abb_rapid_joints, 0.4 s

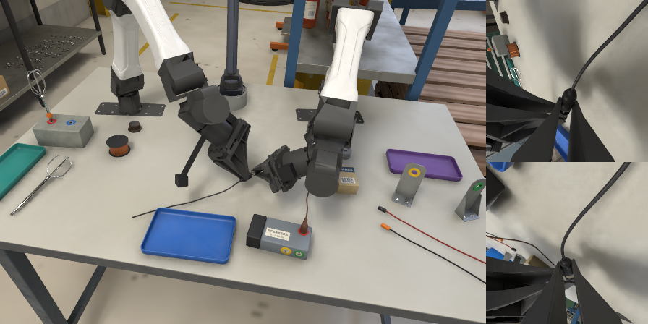R joints 39 19 111 17 57 -95, 386 40 43, 1 71 -70, -58 -57 -58, 13. L joints 15 31 98 48 34 -16, 366 78 42, -19 -81 -55, 45 43 -78, 14. Camera 969 29 578, -76 1 -65, -1 100 3
T_ROB_R: MoveAbsJ [39.3,19.2,110.9,16.8,56.9,-95.1], vmax, fine, tool0;
T_ROB_R: g_MoveTo 12.5;
T_ROB_L: MoveAbsJ [15.1,31.3,97.7,47.8,33.7,-16.0], vmax, fine, tool0;
T_ROB_L: g_MoveTo 13.8;

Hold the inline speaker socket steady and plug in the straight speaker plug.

T_ROB_R: MoveAbsJ [39.4,19.2,110.9,16.7,56.4,-94.4], vmax, fine, tool0;
T_ROB_R: g_MoveTo 2.5;
T_ROB_L: MoveAbsJ [15.1,31.3,97.7,47.9,33.8,-15.1], vmax, fine, tool0;
T_ROB_L: g_MoveTo 3.8;
